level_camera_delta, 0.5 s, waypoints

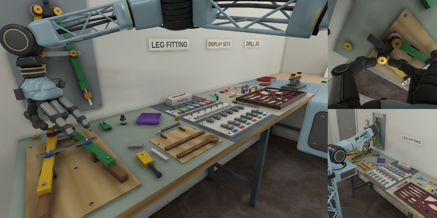R -391 236 516, 2 100 -1, 96 -2 -29, 27, tips 0 -26 158, 30 124 157, 0 24 160, -30 123 159. Camera 297, -1 33 95, 100 4 0

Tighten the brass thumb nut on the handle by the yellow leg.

R500501499500516500490t500505500i500500500m500494499r500502498
